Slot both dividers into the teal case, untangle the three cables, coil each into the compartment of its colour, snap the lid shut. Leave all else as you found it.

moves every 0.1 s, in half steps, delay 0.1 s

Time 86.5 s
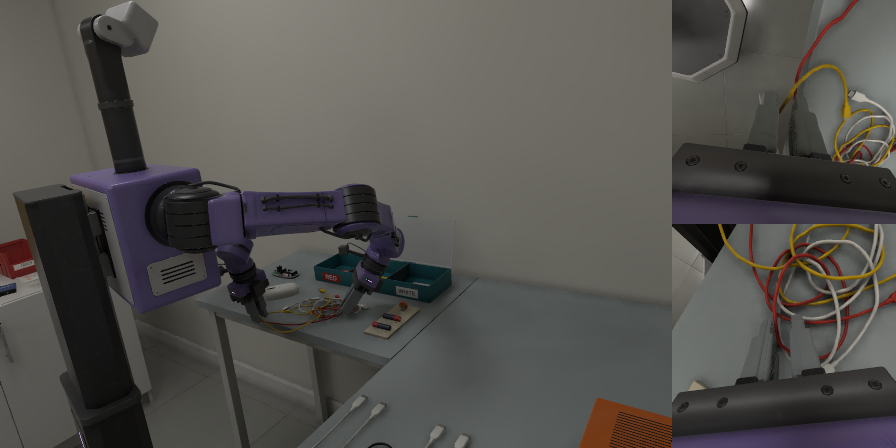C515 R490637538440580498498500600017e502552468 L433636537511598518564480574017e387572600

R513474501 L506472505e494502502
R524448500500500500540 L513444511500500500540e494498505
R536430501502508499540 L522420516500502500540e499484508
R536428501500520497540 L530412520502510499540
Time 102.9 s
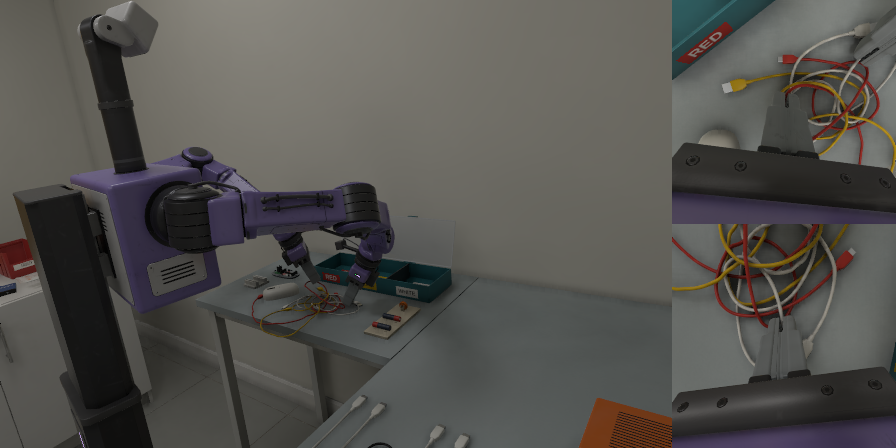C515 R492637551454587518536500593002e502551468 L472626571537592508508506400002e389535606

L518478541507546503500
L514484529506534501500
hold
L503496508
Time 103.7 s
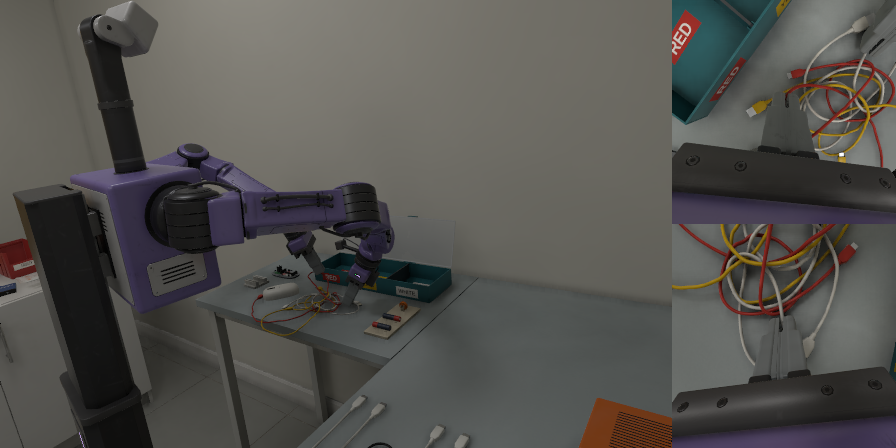C515 R492637551454587518536500593002e502551468 L474623578538592503483510402002e386532607

L488506501500508500500
L478514504500516500500
L468522504501522502500
L464526504501524502500
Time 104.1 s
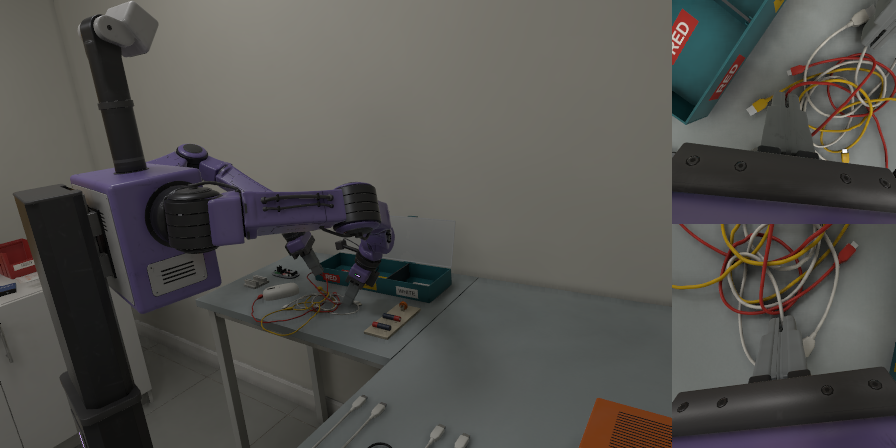C515 R492637551454587518536500593002e502551468 L473624578538592501479510403002e385533607

L462526505501526502500
L465524506501524502513
L474518504500518500500
hold
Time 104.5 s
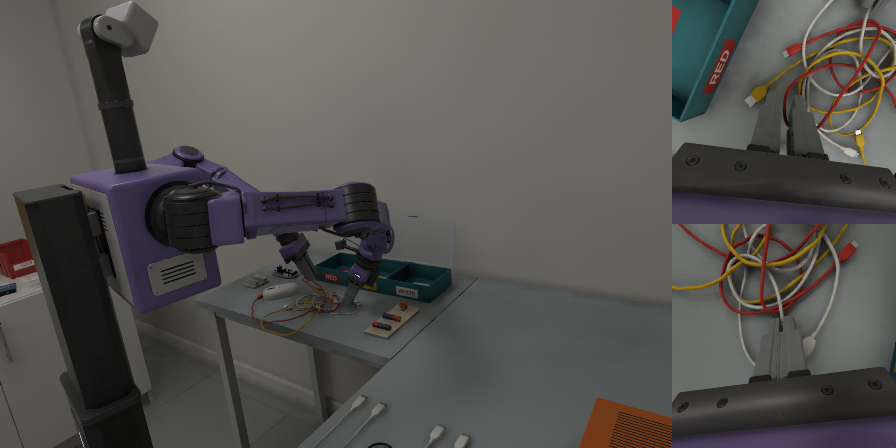C515 R492637551454587518536500593002e502551468 L467628579537593497466511406015e381534609

hold
L497496500
L497474500
L499450498498504501531
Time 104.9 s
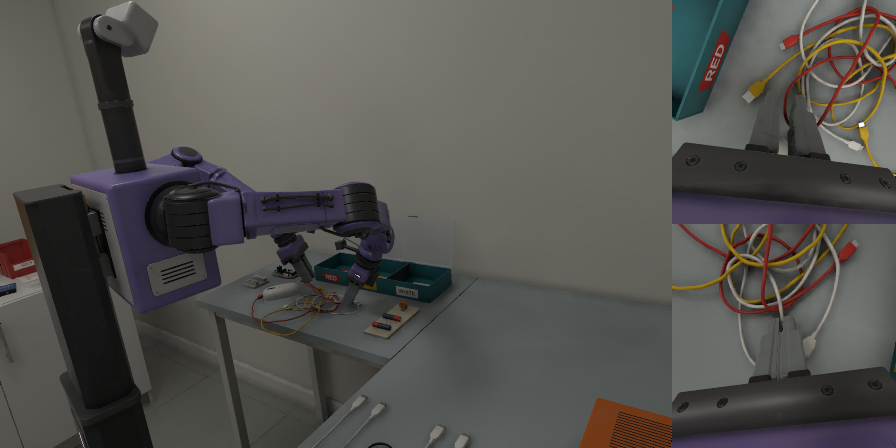C515 R492637551454587518536500593002e502551468 L466628579537593496463510408015e379534610

L507444483491518501500
L517454463482538503500
L528474443472556503500
L534490431465570503500
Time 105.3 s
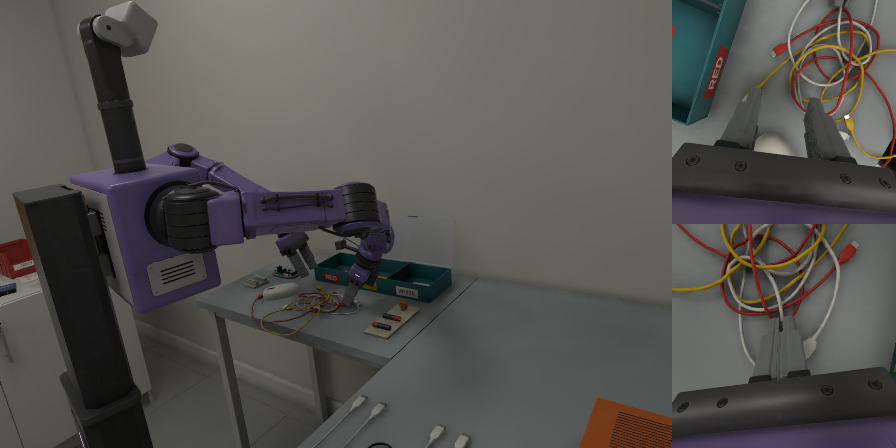C515 R491637551454587518536500593002e502551468 L467621576535593487453506412046e378531610

L536498424461576504500
L534500428461574501500
L524498445470554500500
L515498467482532499500
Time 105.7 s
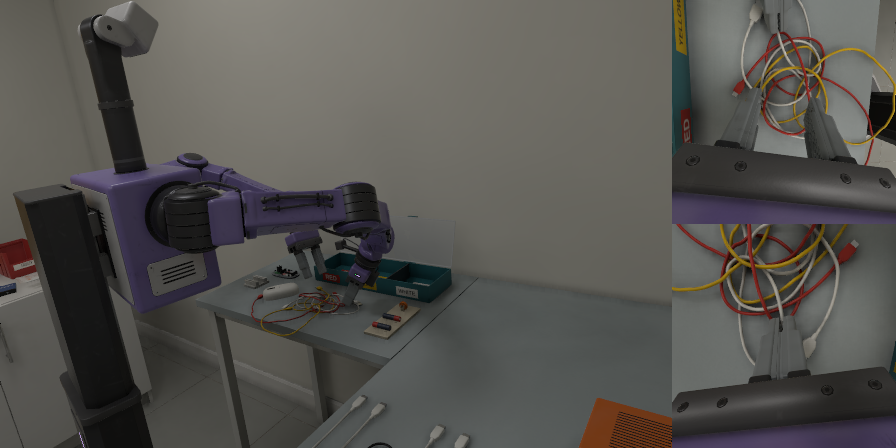C515 R492637551454587518536500593002e502550468 L472621565522588459424489436046e384539609

hold
hold
hold
hold
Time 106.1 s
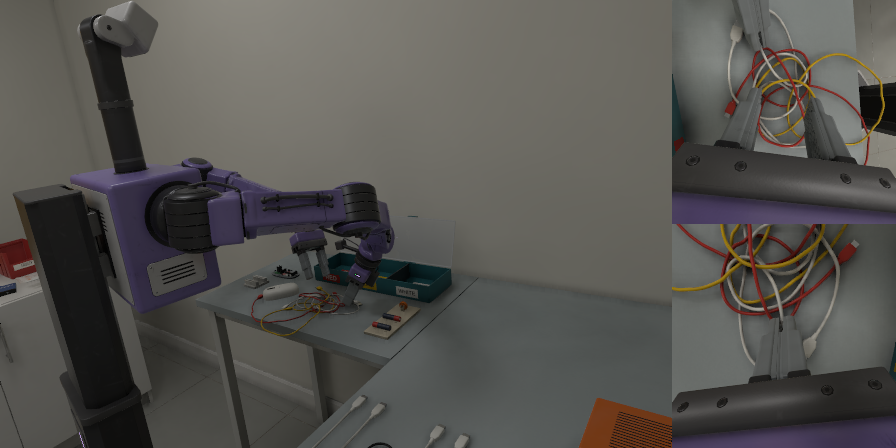C515 R492637551454587518536500593002e502551468 L473620562518586452418486444046e387543607

hold
L502512506511500485466
L503524510522500469500
L503532515531500455500
L505534514535500450500
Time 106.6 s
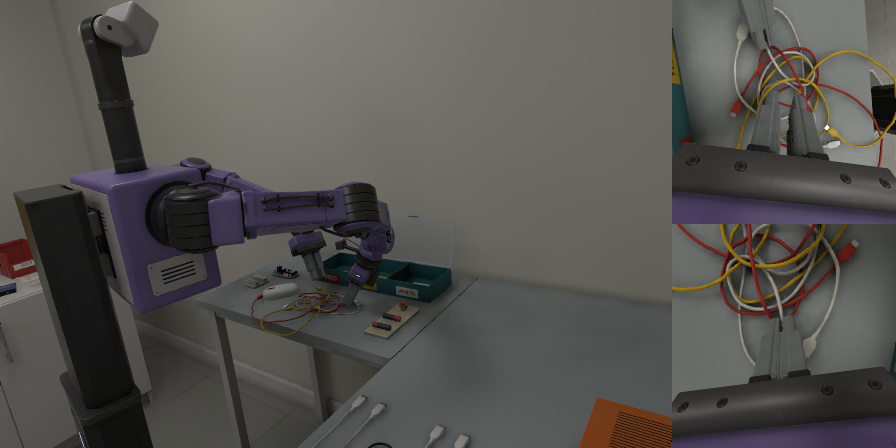C515 R492637551454587518536500593002e502551468 L474623563526587457417497444012e386543608

L505534511532500452500
L507534507525502460500
L506538501517502473500
L506542498
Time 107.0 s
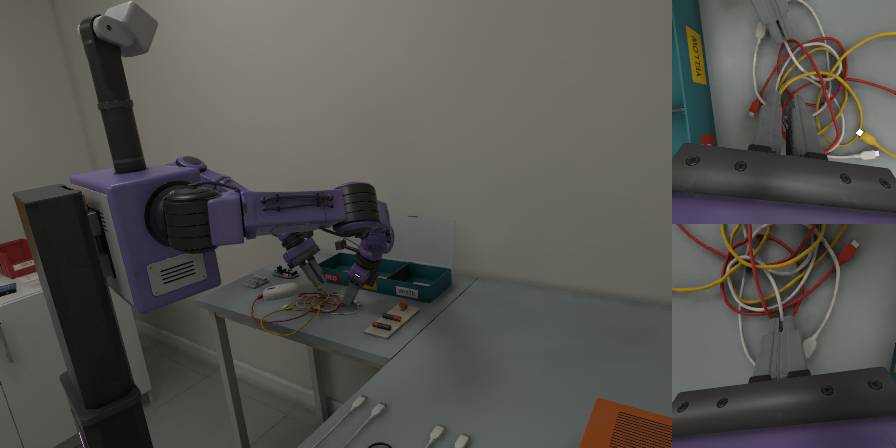C515 R491637551454587518536500593002e502551468 L475628565547584472420526446012e381542610

L505546496
L505544496
L502534499
L502520499500500500488
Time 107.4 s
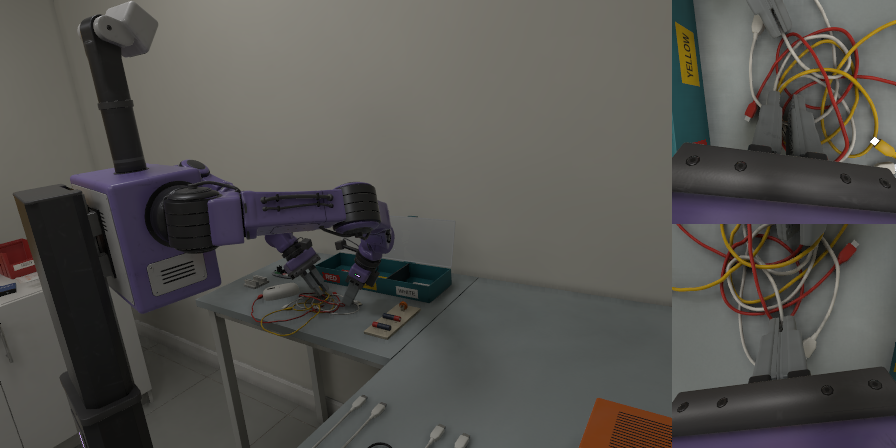C515 R492637551454587518536500593002e502551468 L476635565550582474421531447012e383545609

hold
hold
hold
hold
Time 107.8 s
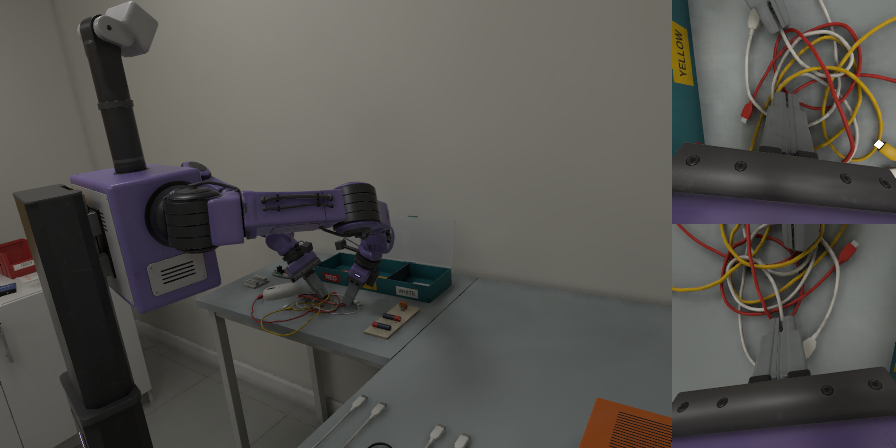C515 R492637551454587518536500593002e502551468 L476637565550582474421531447001e384546608

hold
L499484516
L500468530
L501456546500496500500
L504454554501494502500
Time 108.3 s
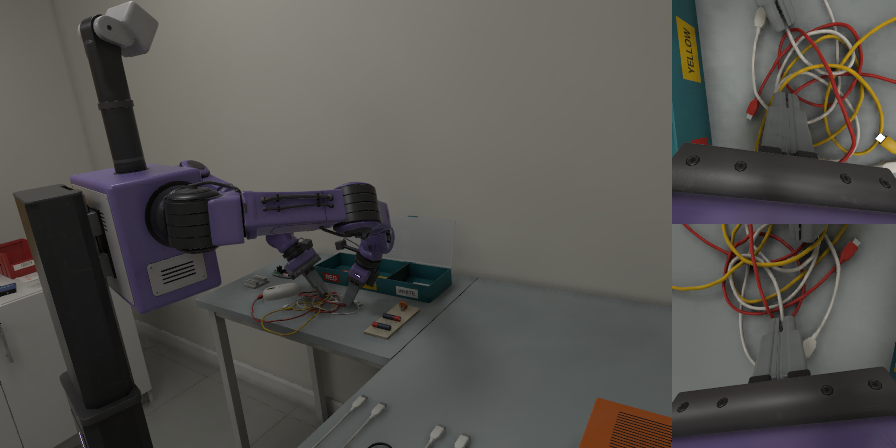C515 R492637551454587518536500593002e502551468 L476634567550582474421531447001e383545609

L510458562505486506500
L516464570508478511500
L521468576512472516500
L522472578513468518500
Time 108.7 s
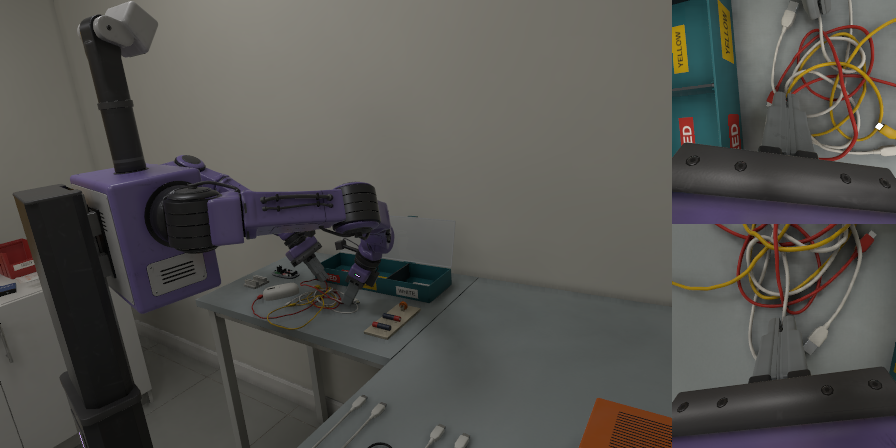C515 R491637551454587518536500593002e502551468 L477628577549585480424530442001e380541610

L523472580513466518500
L525474578513466518500
L522474575513466518500
L521474569512470516500
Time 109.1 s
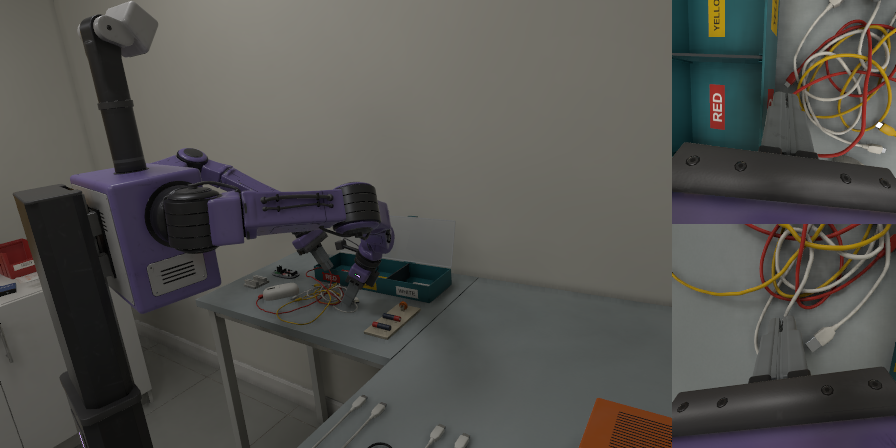C515 R492637551454587518536500593002e502551468 L481624589543590493433527431001e384536608

L514482549508478511500
hold
L504496512504494502500
L501498504
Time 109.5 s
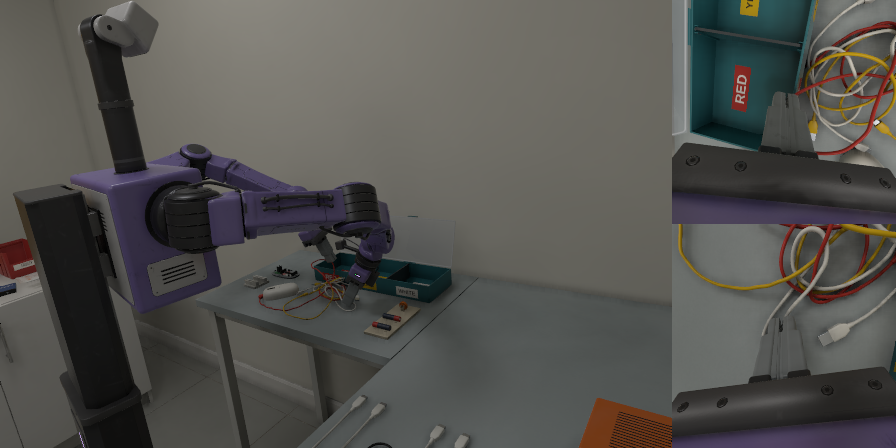C515 R492637551454587518536500593002e502551468 L483621597538593502440526424001e388533606

hold
hold
hold
R500500500500500500512
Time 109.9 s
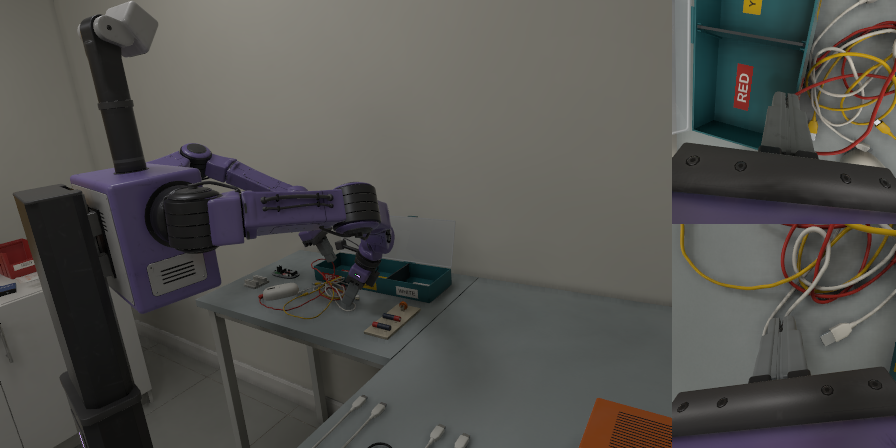C515 R492637551454587518536500593002e502551468 L484621597538593503440527424001e389532606

hold
hold
hold
R500496500
R502478499
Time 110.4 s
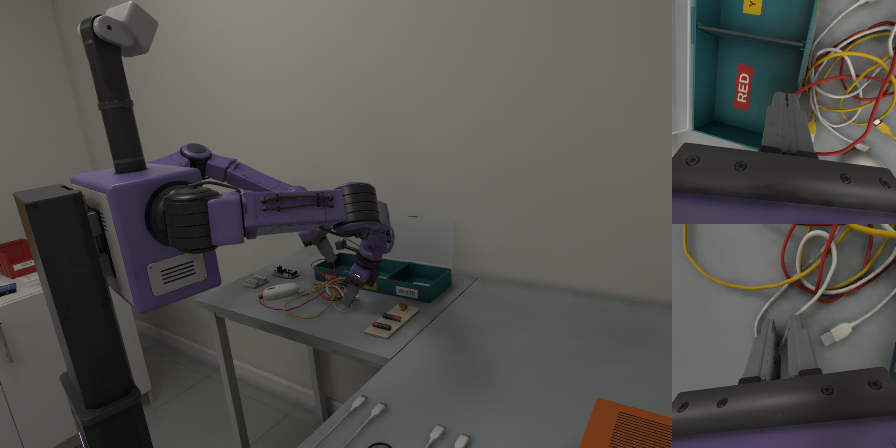C515 R492637551454587518536500593014e502551468 L484621597538593503440527424001e389532606

R503456498500500500540
R502438499500502500540
R495434504500508500540
R476446515500524500512
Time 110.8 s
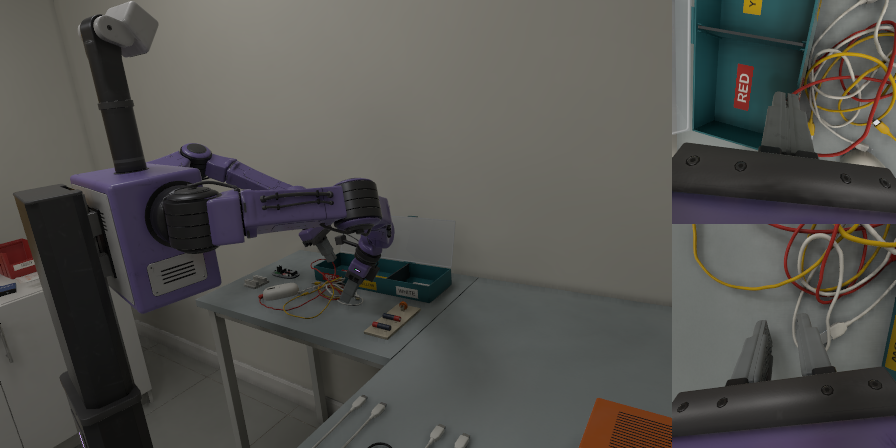C515 R492632551454587518536500593044e503548467 L484621597538593503440527424001e389532606

R457466526500544500500
R441482535501558502500e507476483
R432494539501566502500
R431496541501564502500
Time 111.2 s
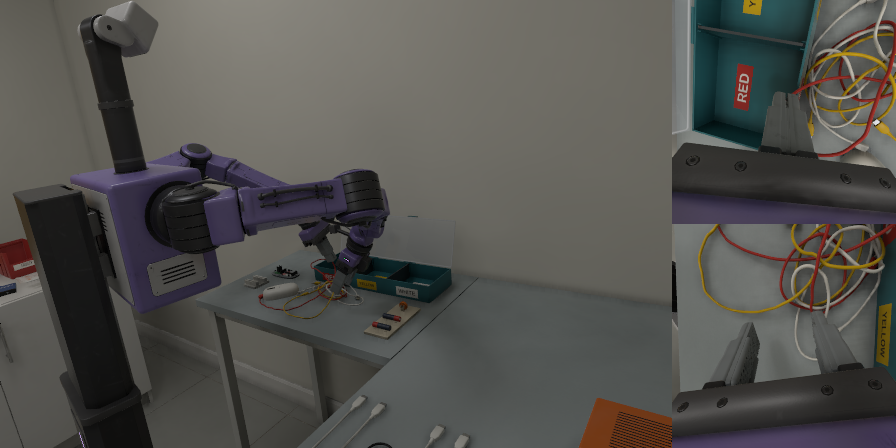C515 R487626554458587526552500585056e504543464 L484621597538593503440527424001e389532606

R435498537501560502500
R453498527501542502500
hold
R489500505501512502500
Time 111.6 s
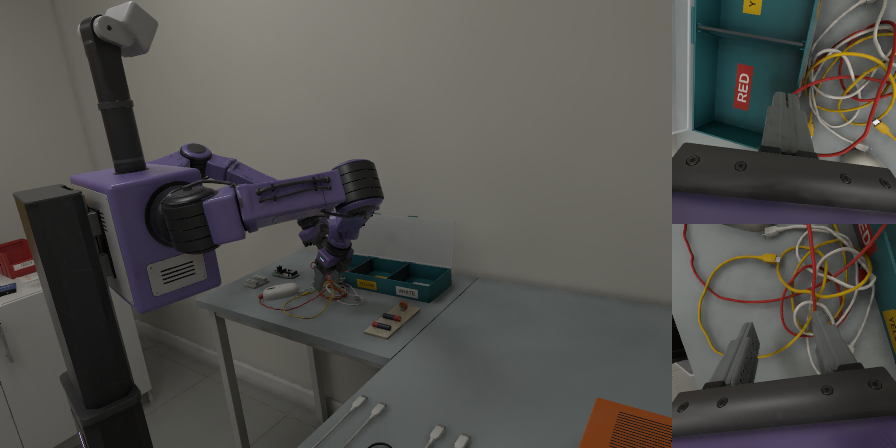C515 R477626560468587538576500565056e504539465 L483621597538593503440527424001e389532606

R496500501
hold
hold
hold
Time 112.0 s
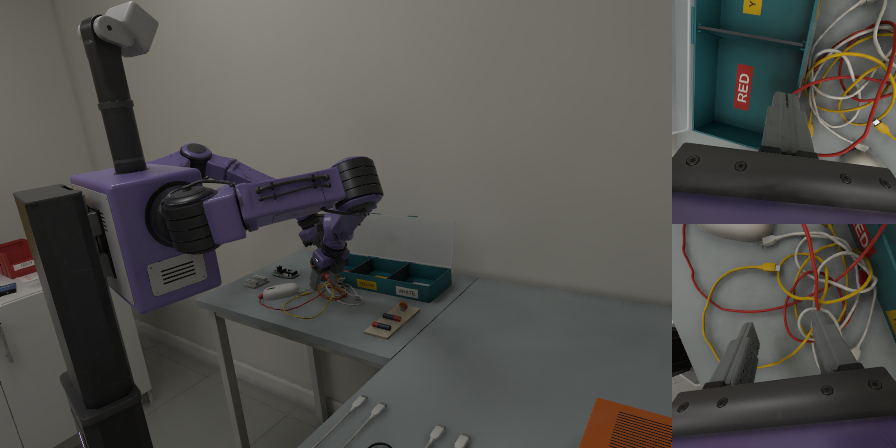C515 R476626560469586540579500561056e504538465 L484621597538593503440527424001e389532606

hold
R502516506496510498471
R504534512494520495500
R503546515491524494500
R501550514494522495500
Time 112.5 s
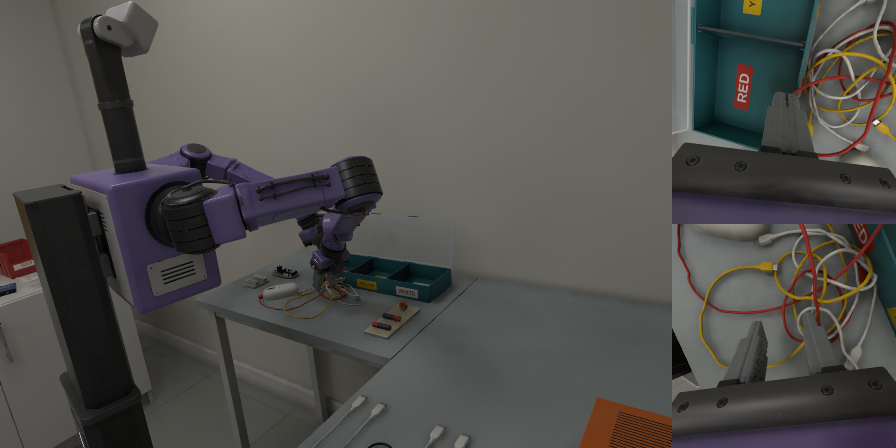C515 R476627561472587540582500558026e503538467 L484621597538593503440527424001e389532606

R498550511495514496500
R497546507
R498532504
hold
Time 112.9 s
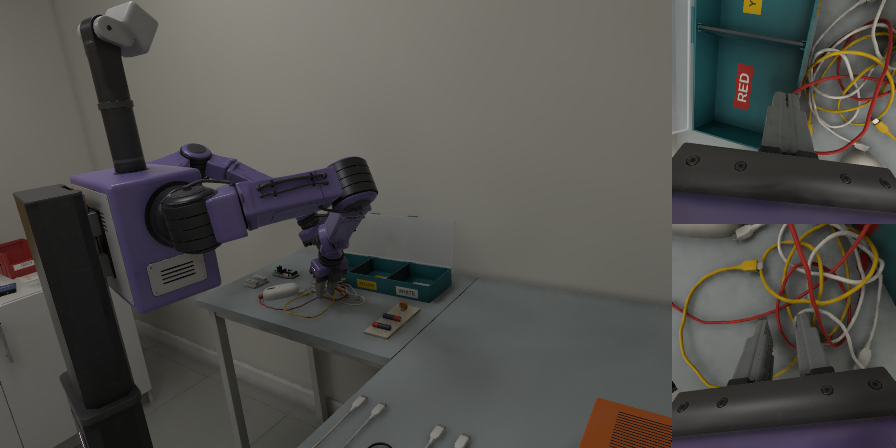C515 R476635563477589539587500550027e501540473 L483621597538593503440527424001e389532606

hold
hold
R500502500
R500502500500500500473
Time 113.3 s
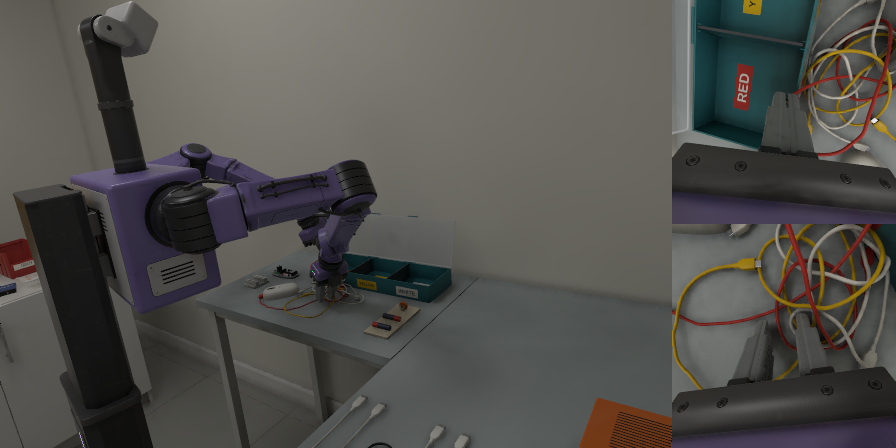C515 R476637563478589539587500549027e501541474 L484621597538593503440527424001e389532606

hold
hold
hold
hold
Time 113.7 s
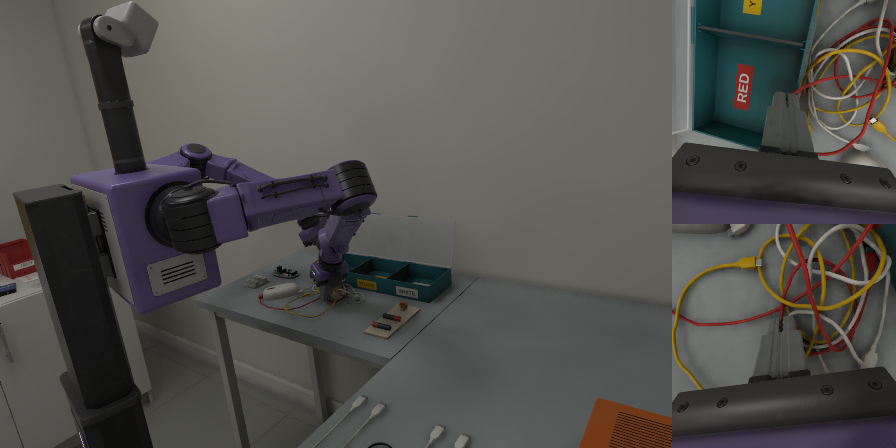C515 R476637564478589539587500549002e501541474 L484621597538593503440527424001e389532606

hold
R492498489
R482498479
R475498469
R473498466 L498498501
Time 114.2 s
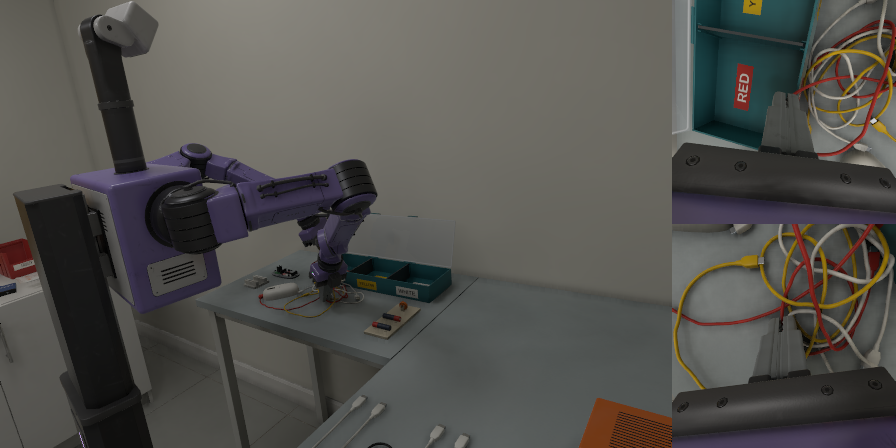C515 R475637562478589539587500549002e501540473 L484621597538593503440527424001e389532606

R471498464 L497500507
R470498462e501474492 L497500512
R469498464 L495500516
R470498462 L493500517
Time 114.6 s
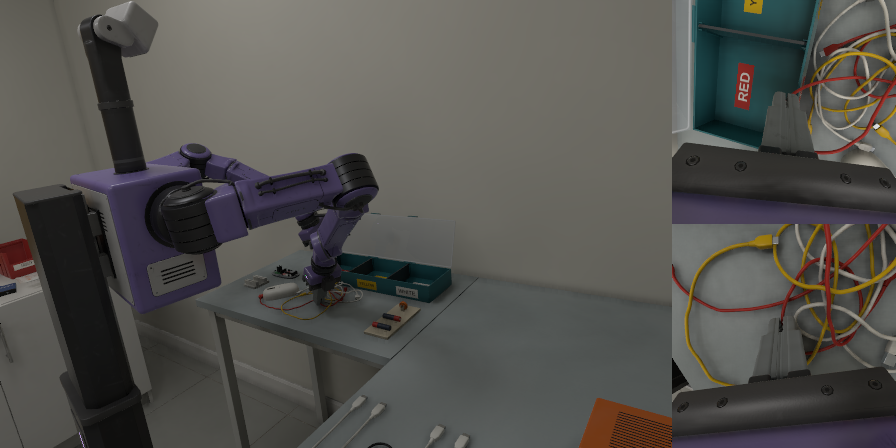C515 R471637557478589539587500549002e502537471 L483621598538593503440527424001e388533606

R469498464 L491500519
R471498464 L493500517
R478498474 L495500514
hold
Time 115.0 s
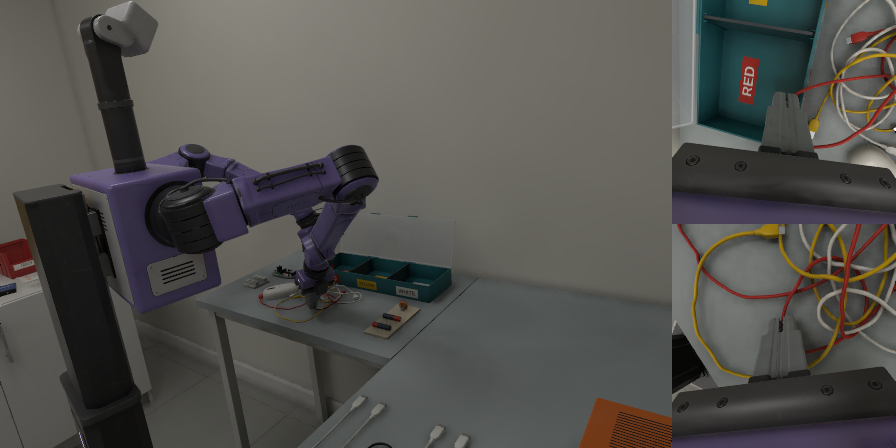C515 R466637552478589539587500549002e502534470 L482621600538593503440527424001e387533607

hold
hold
hold
hold
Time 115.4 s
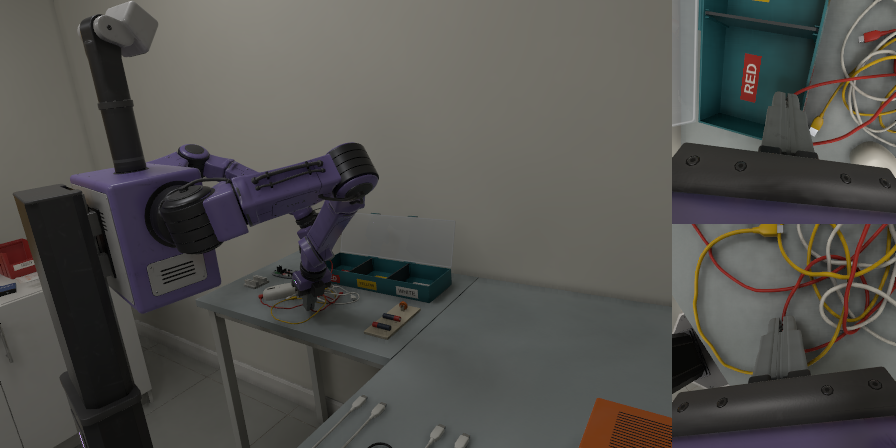C515 R465637550478589539587500549002e502533469 L482621601538593503440527424001e386533607

L496506495
L496514491
L493522487
L495524486500500500515
L496518491
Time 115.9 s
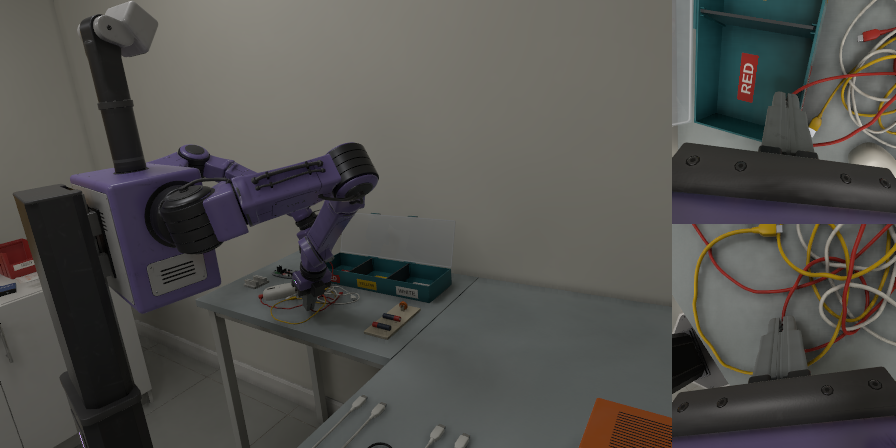C515 R465637550478589539587500549002e502533469 L481623601538593503440527424001e387533607

hold
hold
L499496498
L499476496
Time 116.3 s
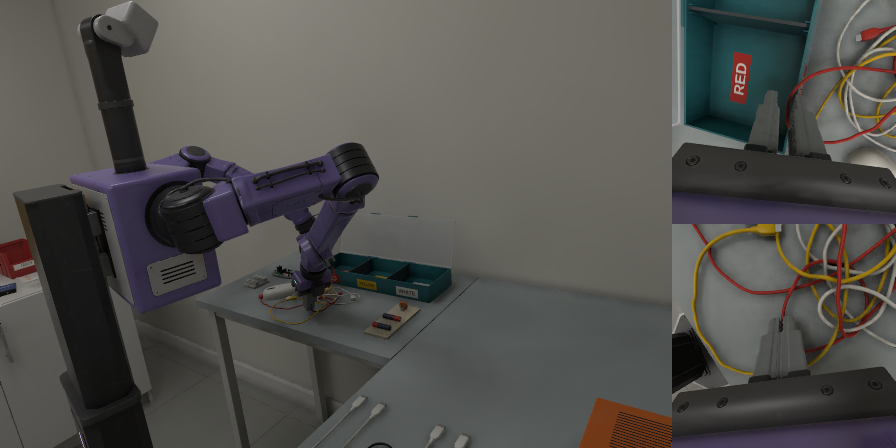C515 R465637550478589539587500549002e502533469 L481625599538593503440527424016e387534607

L499456491498504501530
L497456475492524506500
L492470454485548511500
L489488437481568514500
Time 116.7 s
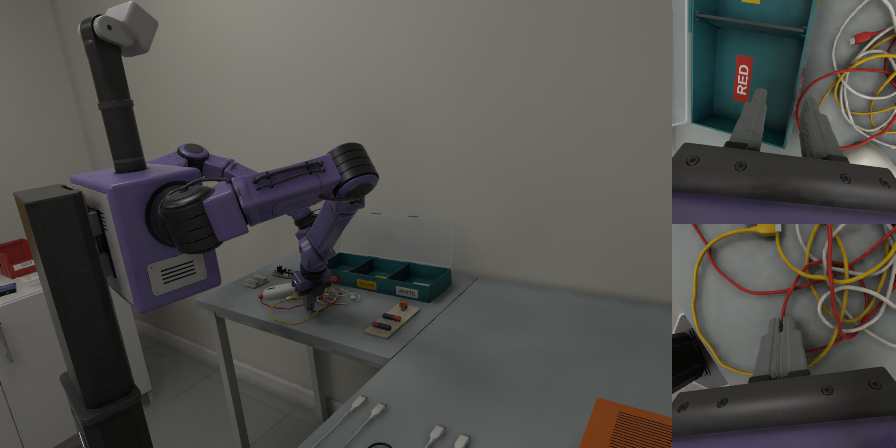C515 R465637550478589539587500549002e502533469 L481621598537593501438526426046e386532607

L486500423476580515500
L483506419475584516500
L482508417473586517500
L480508418475586516500
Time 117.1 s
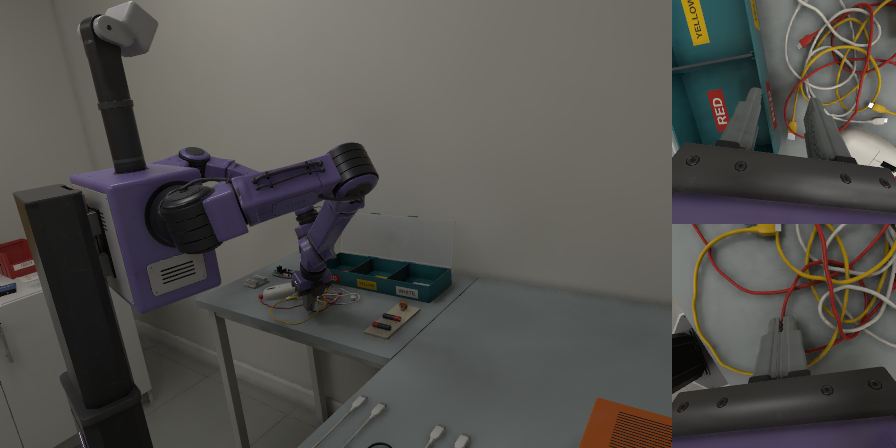C515 R465637550478589539587500549002e502533469 L479620588525594479413513452046e387536607

L482506424476580515500
L487504445483558510500
L492500469489534505500
L495500486
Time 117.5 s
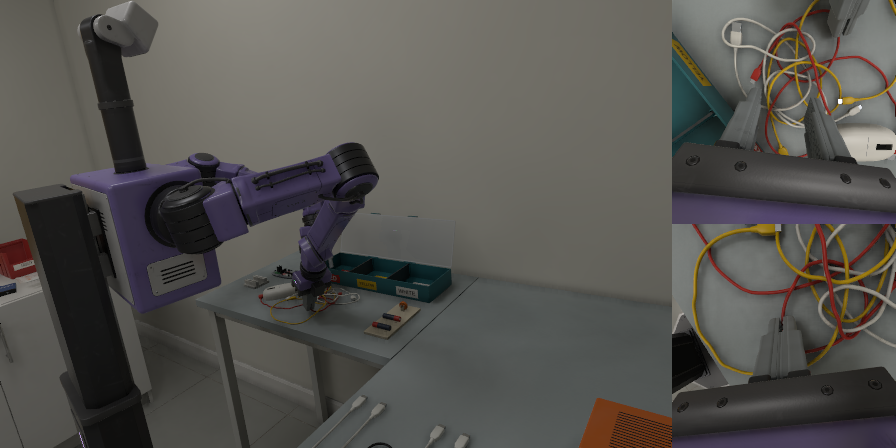C515 R465637550478589539587500549002e502533469 L476621576504592461400501492046e395540603

hold
hold
hold
hold
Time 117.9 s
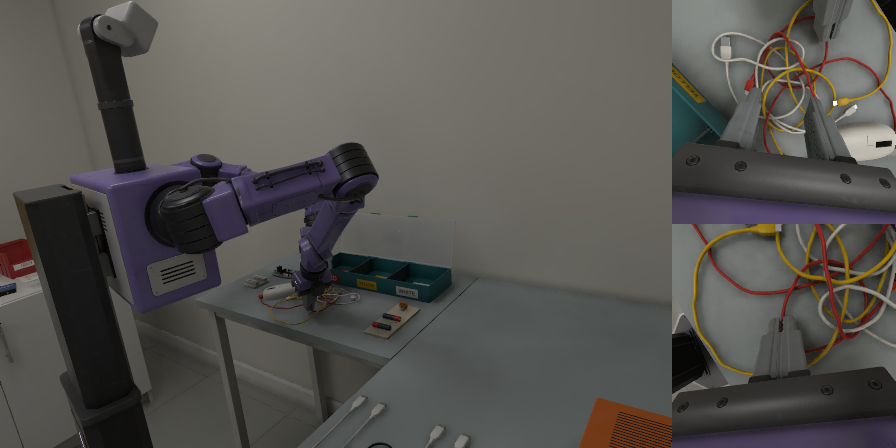C515 R465637550478589539587500549002e502533469 L475621575501591459400500498046e396541602

L504524499494516502467
L507546500488530501500
L509566499484540502500
L509572499484538502500
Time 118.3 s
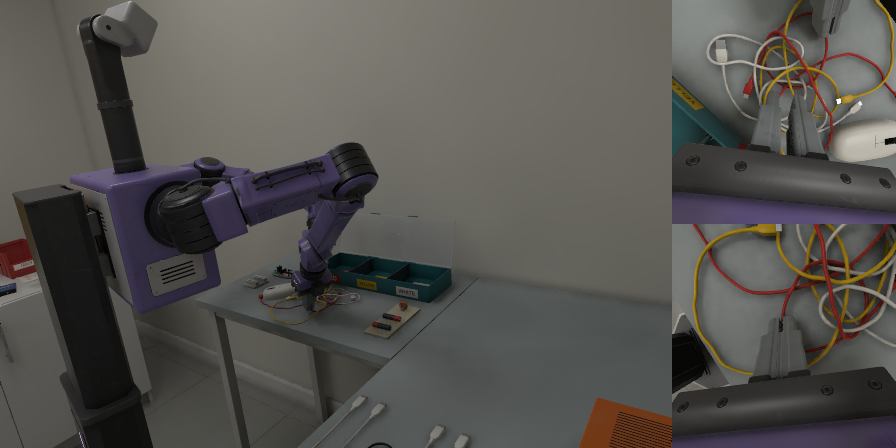C515 R464637550478589539587500549002e502533469 L476625575496590456400499507013e399543600

L505568494488528501500
L503558493
L500540493
L498522497500502500487
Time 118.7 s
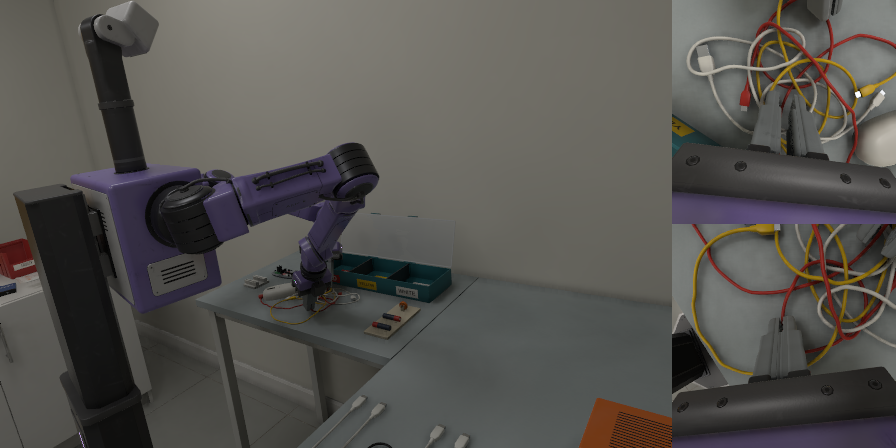C515 R465637550478589539587500549002e502533469 L477635574489587451402499521013e406553593

hold
L500504500
hold
hold
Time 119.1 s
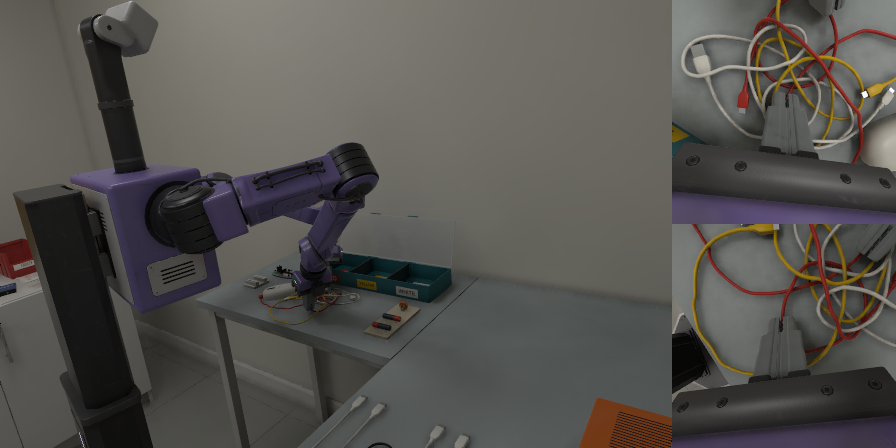C515 R465637550478589539587500549002e502533469 L477637574489587451402499522002e407554591

hold
R497496500 L496488515
R493492500 L492476530499500498500
R490488500 L487466544
R487488499 L485464551500500497500
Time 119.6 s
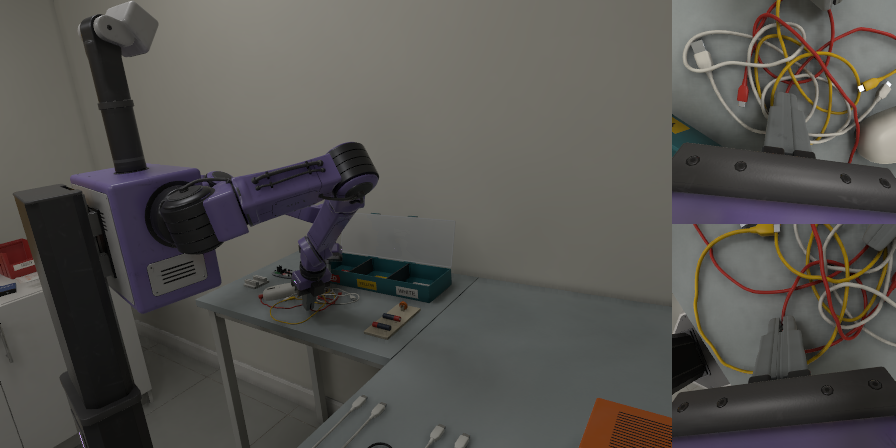C515 R464636549478589539587500549002e502533469 L476635576489587451402500522000e406554592

L487470544503496498500
L492480530503496498500
R499498498
L498496504
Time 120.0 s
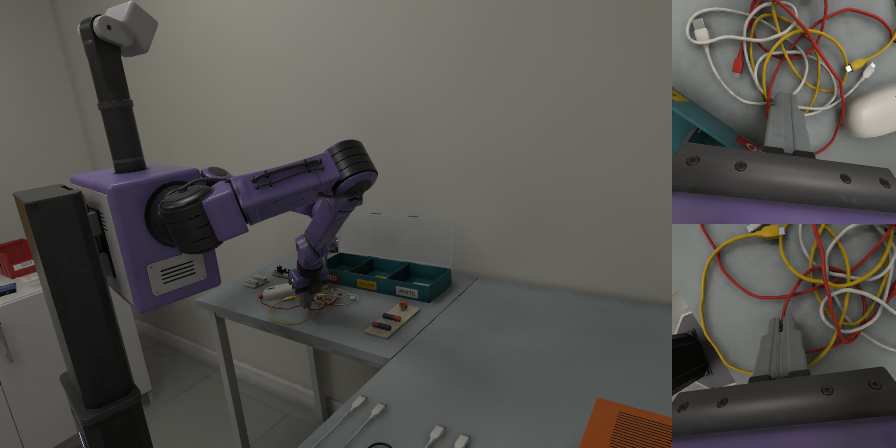C515 R463635549478589539587500549002e502531470 L474631583491587452402501520000e403551596

hold
hold
hold
L502498479503508500511
L505496459504514499500
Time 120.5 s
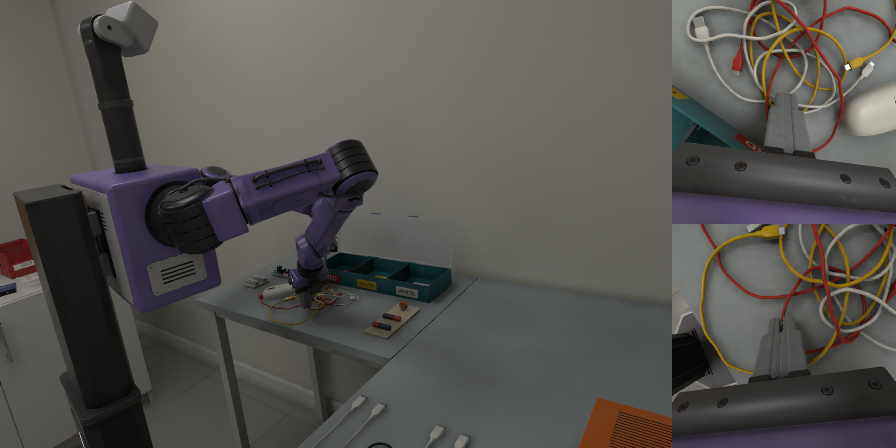C515 R463635549478589539587500549002e502531469 L474630583491587452402501520000e403550596

L508498443506520501500
L508504443506520501500
L503518456506516501500
L500532473
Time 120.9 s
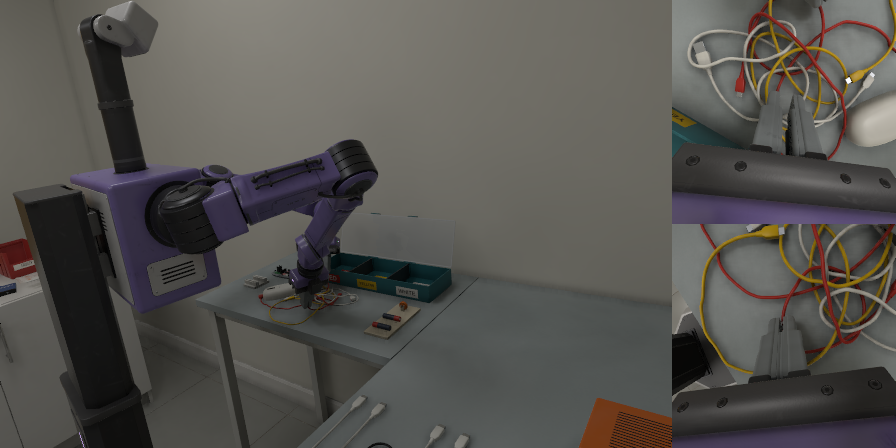C515 R463635549478589539587500549002e502531469 L475630576487589455404500528011e405549594

L498542487
L498544494
L500534497
L499520498500500500489
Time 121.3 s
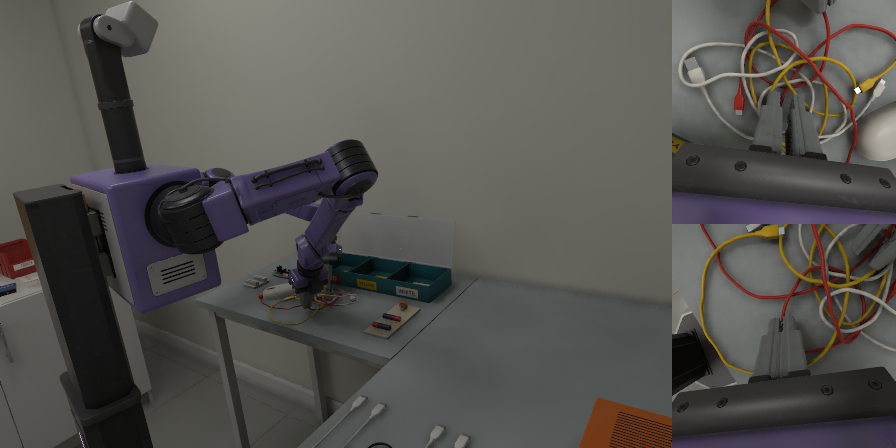C515 R463635549478589539587500549002e502531469 L475635573485589457405500532011e407552592

L500508500
hold
L500502500
hold
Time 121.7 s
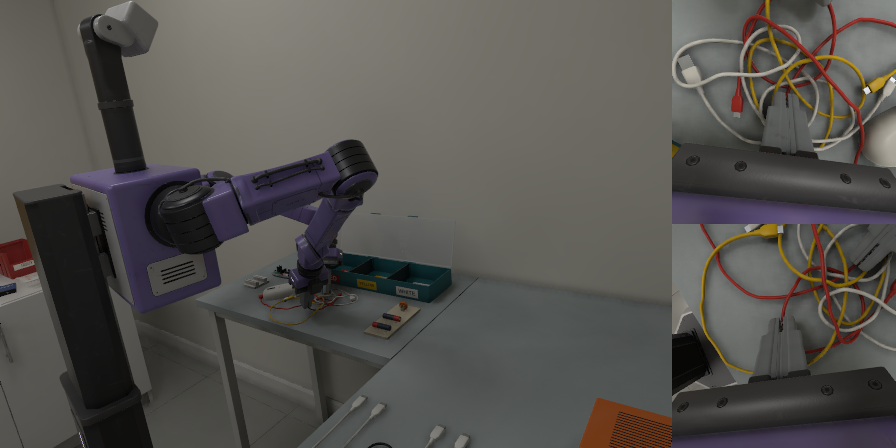C515 R463635549478589539587500549002e502531469 L475638572485589457405500532001e407553591

hold
L501504502500500500510
L501506504500500500508
L501506504
hold
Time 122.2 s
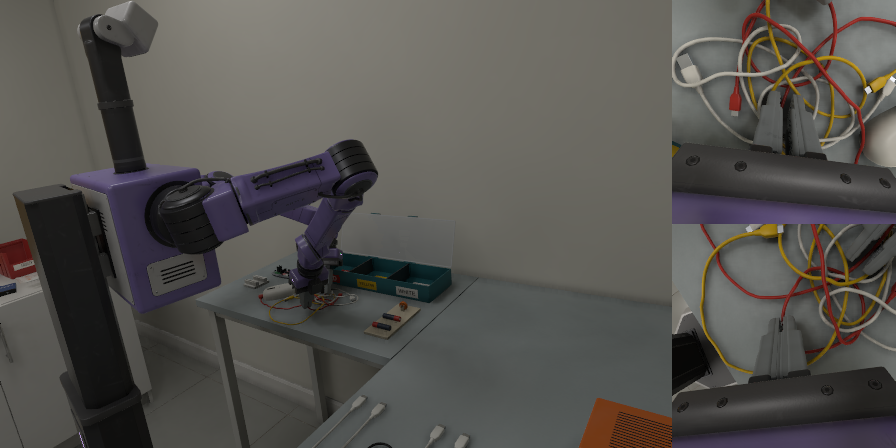C515 R463635549478589539587500549002e502531469 L475638573485589457405500532011e407554591

hold
hold
L501504502500500500492
hold
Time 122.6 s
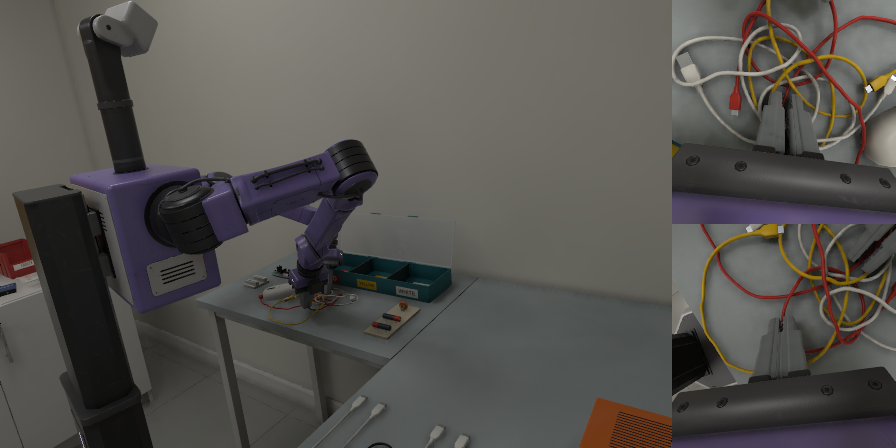C515 R463635549478589539587500549002e502531469 L475638573485589457405500532002e408554591

hold
hold
L499490513
L499476526
L499464536
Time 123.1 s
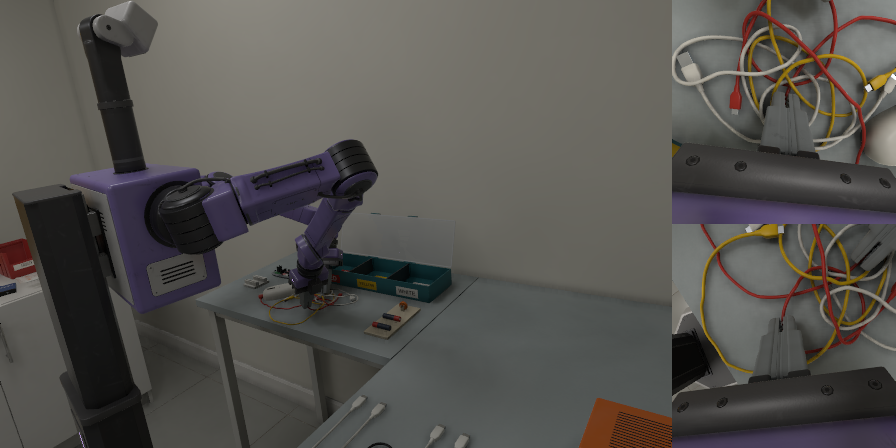C515 R463635549478589539587500549002e502531469 L475638573485589457405500532002e408554591

L496458542500498497500
L494460549504490492500
L491464556511480487500
L489468560516472481500
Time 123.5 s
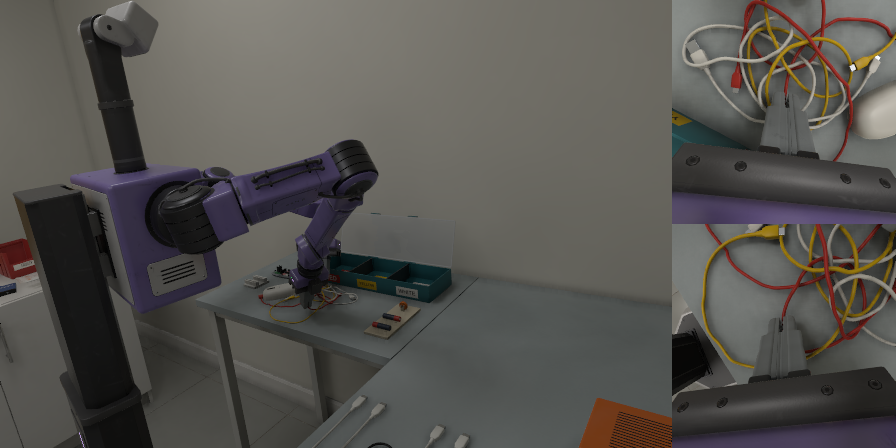C515 R463635549478589539587500549002e502531469 L475632580488590458405501530002e405551594

L486470562518466477500
L484470563520464476500
L483472565520464476500
L484472566520464476500
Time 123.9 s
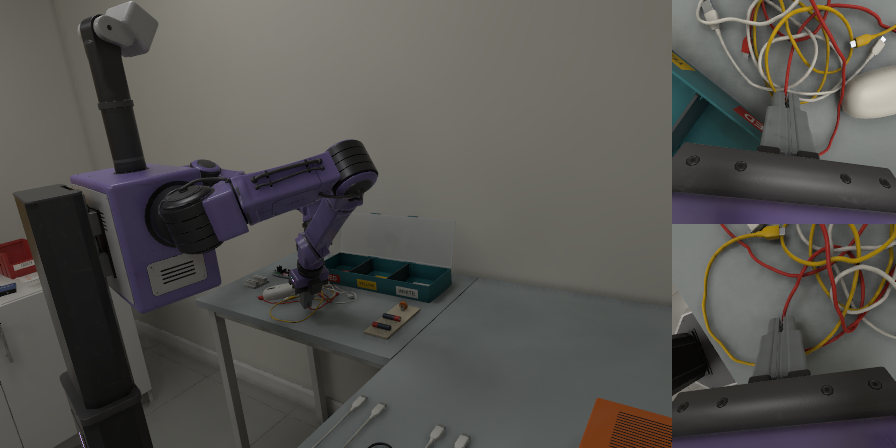C515 R463635549478589539587500549002e502531469 L473628590505594466401510513002e394545603

L484472566520464476500
L484472566520464476500
L484470566520464476500
L483472565520466476500
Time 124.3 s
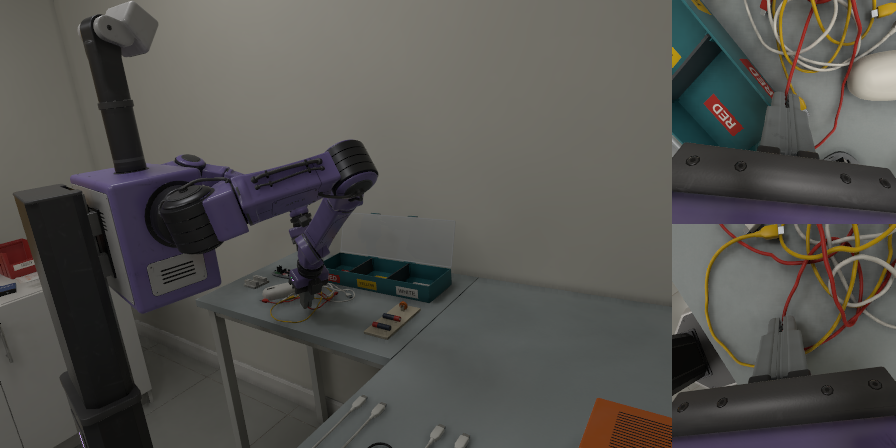C515 R463635549478589539587500549002e502531469 L470624600523595479403523496002e381540610

L483474559516468478500
L488482541513478483500
L493488525
hold
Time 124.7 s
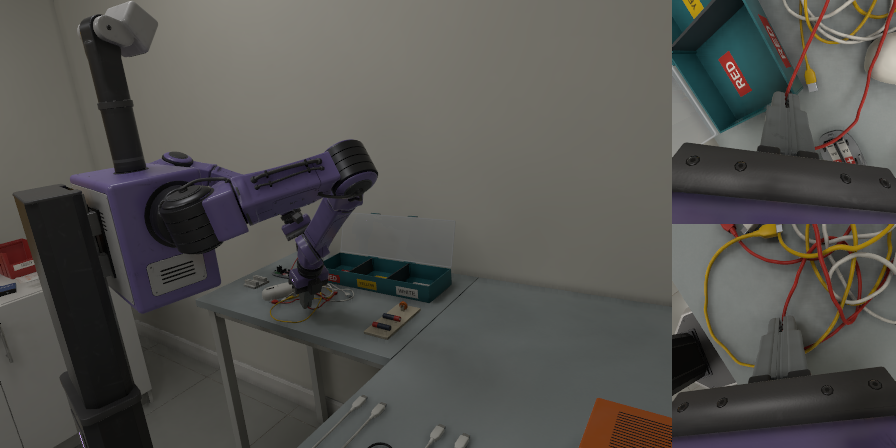C515 R463635549478589539587500549002e502531469 L468620609536593491407534483002e371537613

L500498503502498499500
hold
hold
hold
